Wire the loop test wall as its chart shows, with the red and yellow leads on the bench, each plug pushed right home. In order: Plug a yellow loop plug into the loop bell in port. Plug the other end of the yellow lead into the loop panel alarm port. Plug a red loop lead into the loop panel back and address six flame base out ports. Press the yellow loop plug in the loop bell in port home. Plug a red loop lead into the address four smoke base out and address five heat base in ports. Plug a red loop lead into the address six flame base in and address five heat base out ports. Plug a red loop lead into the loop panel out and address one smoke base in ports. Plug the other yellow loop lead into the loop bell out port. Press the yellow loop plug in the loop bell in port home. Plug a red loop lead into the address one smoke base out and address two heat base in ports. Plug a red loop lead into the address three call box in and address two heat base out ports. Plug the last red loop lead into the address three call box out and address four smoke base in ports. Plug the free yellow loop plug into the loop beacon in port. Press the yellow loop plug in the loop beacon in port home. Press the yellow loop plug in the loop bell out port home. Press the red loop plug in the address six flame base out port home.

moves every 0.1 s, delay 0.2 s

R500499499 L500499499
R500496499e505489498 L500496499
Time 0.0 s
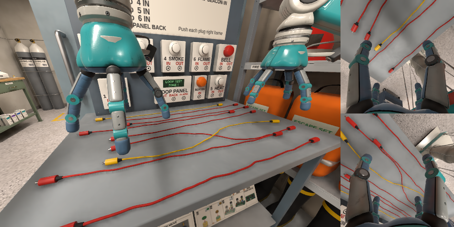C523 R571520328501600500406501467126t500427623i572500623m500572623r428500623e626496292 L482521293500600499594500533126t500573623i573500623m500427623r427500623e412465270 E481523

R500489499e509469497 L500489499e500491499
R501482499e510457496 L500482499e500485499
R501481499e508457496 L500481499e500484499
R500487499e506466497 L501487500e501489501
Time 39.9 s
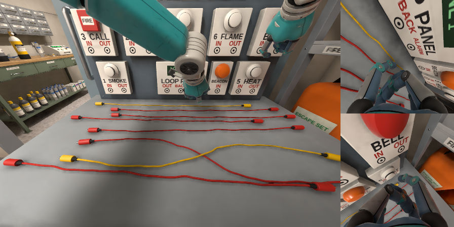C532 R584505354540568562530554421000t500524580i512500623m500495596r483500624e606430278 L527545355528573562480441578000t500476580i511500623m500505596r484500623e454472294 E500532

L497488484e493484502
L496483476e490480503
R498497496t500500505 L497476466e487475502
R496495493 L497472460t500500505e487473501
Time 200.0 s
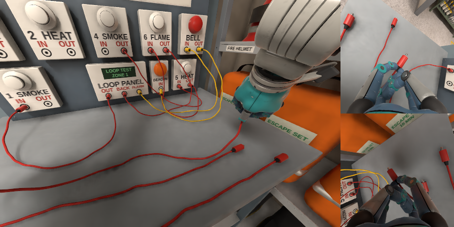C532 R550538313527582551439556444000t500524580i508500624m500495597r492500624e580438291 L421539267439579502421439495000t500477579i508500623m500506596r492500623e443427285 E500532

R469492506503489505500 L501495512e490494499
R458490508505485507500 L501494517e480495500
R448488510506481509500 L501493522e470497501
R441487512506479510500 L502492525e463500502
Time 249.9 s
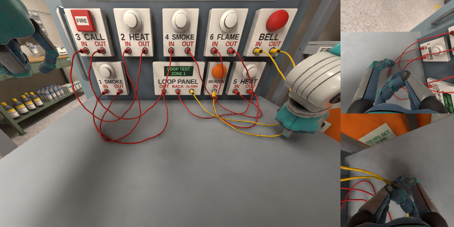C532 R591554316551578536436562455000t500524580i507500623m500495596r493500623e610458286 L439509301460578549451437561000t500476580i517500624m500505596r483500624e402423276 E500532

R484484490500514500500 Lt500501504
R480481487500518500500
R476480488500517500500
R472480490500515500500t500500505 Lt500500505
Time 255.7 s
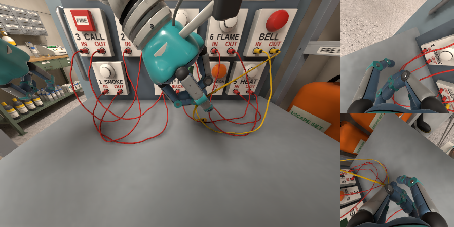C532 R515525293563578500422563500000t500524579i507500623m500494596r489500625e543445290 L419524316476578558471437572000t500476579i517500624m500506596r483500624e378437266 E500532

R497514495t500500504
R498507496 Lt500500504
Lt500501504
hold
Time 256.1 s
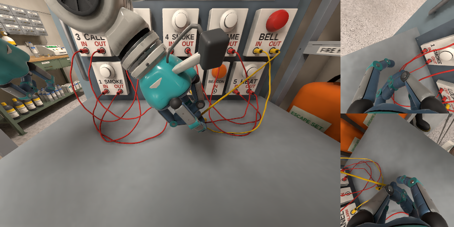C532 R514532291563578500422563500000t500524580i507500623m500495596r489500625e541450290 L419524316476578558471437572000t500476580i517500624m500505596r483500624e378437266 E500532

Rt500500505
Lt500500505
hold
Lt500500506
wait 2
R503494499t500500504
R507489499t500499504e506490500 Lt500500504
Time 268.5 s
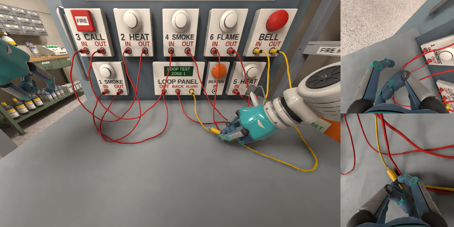C532 R540557313453578542558563449000t500524579i510500624m500495596r491500624e607456287 L419524316476578558471437572000t500477579i517500624m500506596r483500624e378437266 E500532

Ri492500496r505500498
Ri490500495r507500497
R500499499i489500494r508500496
Rt500499504i489500494r510500495 Lt500500504
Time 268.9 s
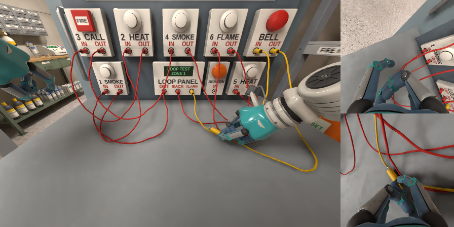C532 R540557313453578542558563449000t500524580i508500624m500495596r492500624e607456287 L419524316476578558471437572000t500476580i517500624m500505596r483500624e378437266 E500532

Rr511500494 Lt500501504
hold
Re498498501
Re490493504 Lt500500505
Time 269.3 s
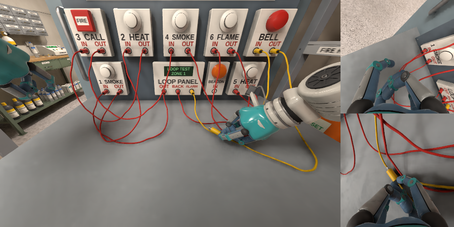C532 R540557313453578542558563448000t500523579i508500624m500494596r492500624e607456287 L419524316476578558471437572000t500477579i517500624m500505596r483500624e378437266 E500532

Re485488506
Re480488507 Lt500500506
R500498500e481489506
Re487492504
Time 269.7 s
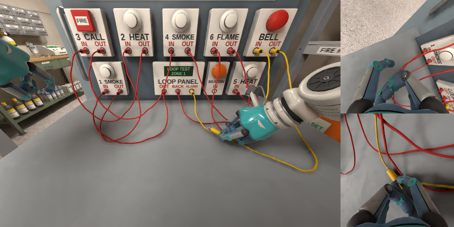C532 R540557313453578542558563448000t500523579i508500624m500494596r492500624e601452290 L419524316476578558471437572000t500476579i517500624m500506596r483500624e378437266 E500532

hold
Lt500500504
Lt500501504
hold
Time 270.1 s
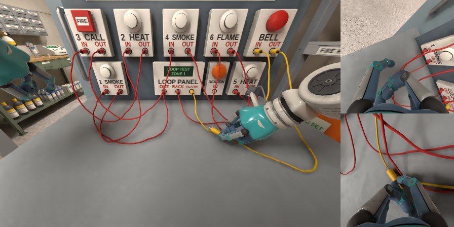C532 R540557313453578542558563448000t500523579i508500624m500494596r492500624e598451290 L419525316476578558471437572000t500476579i517500624m500505596r483500624e378437266 E500532

R500498499
R500494498 Lt500500505
R502489497500500501500e508494495
R505482497500502501500e514489491 Lt500500506
R507479496499506501500e519490488
R510479497499513503500e521493487
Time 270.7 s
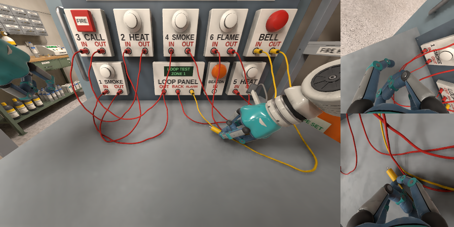C532 R541554312453578542558563448000t500523579i508500624m500494596r492500624e601448288 L419525316476578558471437572000t500476579i517500624m500506596r483500624e378437266 E500532

R513483499498519504500e523500487
R514486502498523505500e521505489 Lt500500504
R514489504498526505500e522511490 Lt500501504
R514490509498526505500e517511492
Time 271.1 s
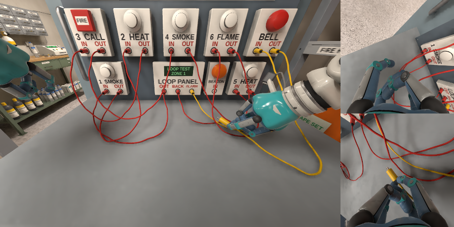C532 R545546312460577550542564436000t500523579i508500624m500494596r492500624e610446283 L419524316476578558471437572000t500476580i517500624m500505597r483500624e378437266 E500532

R513491515498526505500
R510492525498525505500 Lt500500505
R507494533498523505500
R503496537499517503500 Lt500500506
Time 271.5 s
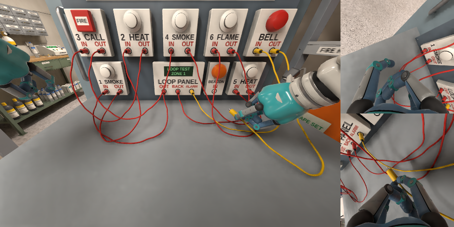C532 R551543318475576560510564423000t500523579i508500624m500494596r492500624e613449282 L419524316476578558471437572000t500477579i517500624m500506596r483500624e378437266 E500532

R500497538500511502500
R496498539500505501500
R495499539
R495501536 Lt500500504
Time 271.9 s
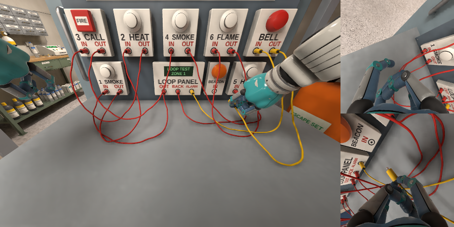C532 R552542334486576563489562422000t500523579i508500624m500494596r492500624e607449286 L419524316476578558471437572000t500476580i517500624m500505596r483500624e378437266 E500532

R496503532 Lt500501504
R497504528
R497504523
R497503517 Lt500500505
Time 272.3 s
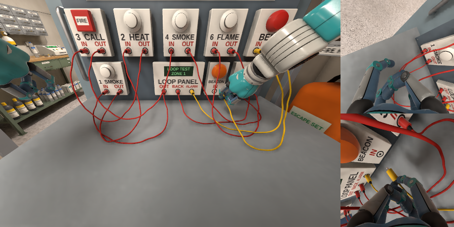C532 R550543349486577563489562422000t500523579i508500624m500494596r492500624e600450290 L419524316476578558471437572000t500476579i517500624m500505596r483500624e378437266 E500532

R498501511
R500500505 Lt500500506
hold
hold
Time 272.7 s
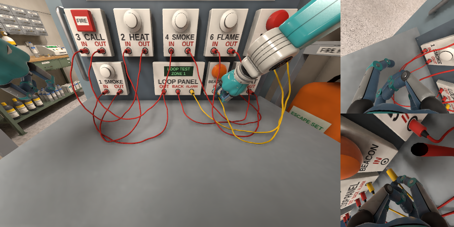C532 R549545356486577563489562422000t500523579i508500624m500494596r492500624e596452291 L419525316476578558471437572000t500476579i517500624m500506596r483500624e378437266 E500532

hold
Lt500500504
Lt500501504
hold
hold
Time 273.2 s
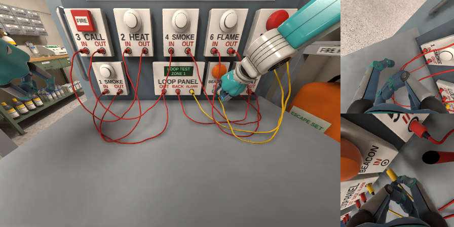C532 R549545356486576563489562422000t500523579i508500624m500494596r492500624e596452291 L419524316476578558471437572000t500476579i517500624m500505596r483500624e378437266 E500532

R501498503498501500500 Lt500500505
R501498506496502500500
R501497508496501500500e490497503 Lt500500506
R500498508497501500500e495501502
R501498507e499503501
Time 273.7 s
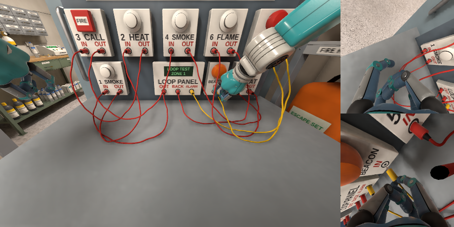C532 R550545358487579560488559420000t500523579i508500624m500494596r492500624e593450292 L419524316476578558471437572000t500476579i517500624m500506596r483500624e378437266 E500532

R500498504e500504501
R500498502 Lt500501504
hold
hold
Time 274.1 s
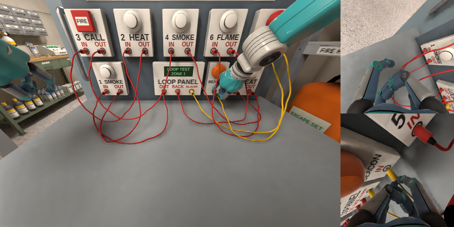C532 R550545361487580559488557419000t500523579i508500624m500494596r492500624e593452292 L419525316476578558471437572000t500476580i517500624m500505597r483500624e378437266 E500532

hold
Lt500500505
hold
Lt500500506
hold
R501498501
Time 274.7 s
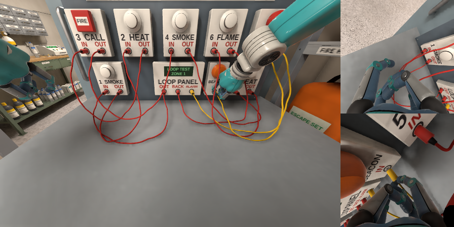C532 R550545361487580559488557419000t500523579i508500624m500494596r492500624e593452292 L419525316476578558471437572000t500476579i517500624m500506596r483500624e378437266 E500532

R501498503
R501497506 Lt500500504
R501497509i498500499r503500498 Lt500501504
R501498511i497500498r504500497e499505501
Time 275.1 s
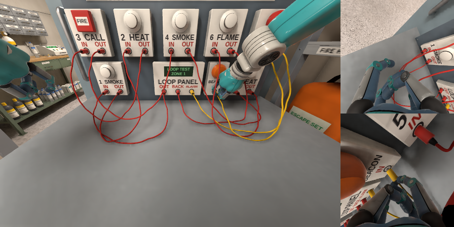C532 R550545362487580558488557419000t500523579i508500624m500494596r492500624e592452293 L419524316476578558471437572000t500476580i517500624m500505597r483500624e378437267 E500532

R501498510i496500497r506500497e502508501
Rt500500505i495500496r507500496e504506500 Lt500500505
R501498503i493500497r508500497
R501498500t500500506i491500497r509500497 Lt500500506
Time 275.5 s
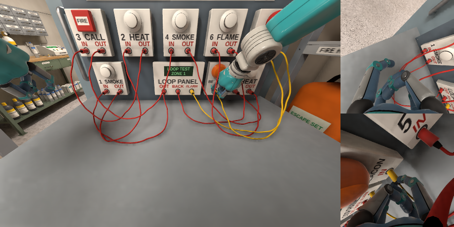C532 R550545363487580558488557419000t500523579i509500623m500494596r492500623e593453293 L419524316476578558471437572000t500477579i517500624m500506596r483500624e378437267 E500532

hold
R501499500
hold
Lt500500504
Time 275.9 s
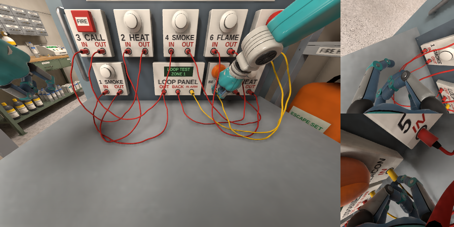C532 R550545363487580559488558419000t500523580i508500624m500495596r492500624e594453293 L419525316476578558471437572000t500476580i517500624m500505597r483500624e378437267 E500532

Lt500501504
hold
Rt500500504i506500500r494500500
Rt500500505 Lt500500505
Ri506500500r494500500
Ri507500501r494500500 Lt500500506
Ri503500501r492500501
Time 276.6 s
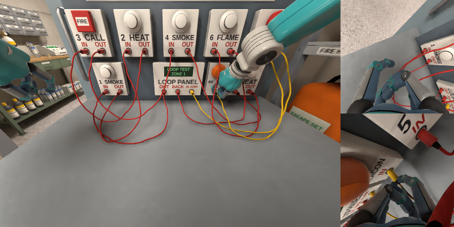C532 R550545363487580559488558419000t500524579i512500624m500494596r489500624e594453293 L419525316476578558471437572000t500476579i517500624m500506596r483500624e378437266 E500532

Ri501500500r496500500
Rt500500504i500500499r499500500
Ri500500499 Lt500501504
Ri501500499r501500499
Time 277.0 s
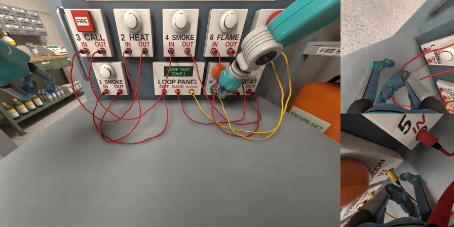C532 R550545363487580559488558419000t500524579i516500624m500495596r483500624e594454293 L419525316476578558471437572000t500476579i517500624m500505597r483500624e378437266 E500532

hold
Rt500500505
Lt500500505
hold
Lt500500506
R500498498
R500499496t500500506
Rt500500504
Rt500499504 Lt500500505
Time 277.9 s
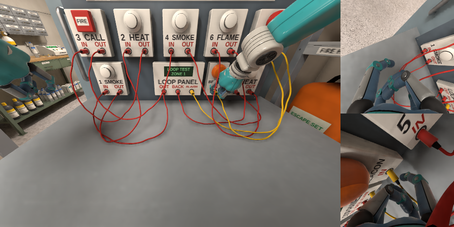C532 R550545362487580559488558419000t500524580i516500623m500495596r484500623e594454292 L419525316476578558471437572000t500476580i517500624m500505596r483500624e378437266 E500532

Lt500501504
hold
Rt500500505i494500500r506500500
Lt500500505
Rt500500506i494500500r506500500
Ri493500500r506500500 Lt500500506
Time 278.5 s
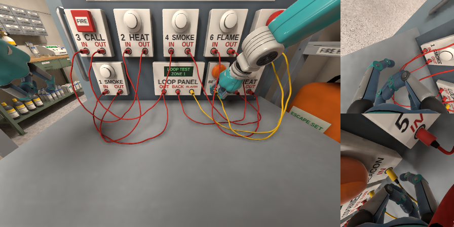C532 R550545362487580559487558419000t500523579i515500624m500494596r486500623e594454292 L419525316476578558471437572000t500477579i517500624m500506596r483500624e378437266 E500532

hold
hold
Rt500500505i496500499r505500499
Rt500499504i495500497r507500498 Lt500500504
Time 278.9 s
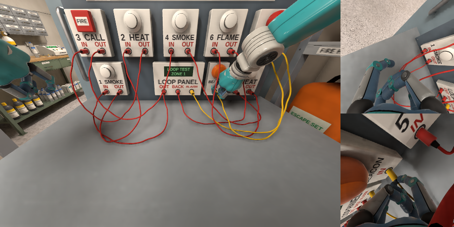C532 R550545362487580559488558419000t500524580i509500624m500495596r491500624e594454292 L419525316476578558471437572000t500476580i517500624m500505596r483500624e378437266 E500532

Ri494500496r508500496 Lt500501504
Rr509500495
Rt500500505i493500496
Ri491500495r508500495 Lt500500505
hold
R501498500 Lt500500506
R501498502
R501498504
